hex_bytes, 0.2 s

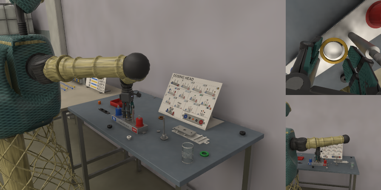R -114 590 1491, 0 100 -1, -31 -1 -95, 55. Base. Camera 668, -1 30 95, 100 4 0

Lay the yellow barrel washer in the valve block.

7DF7F882380080080088B800800800
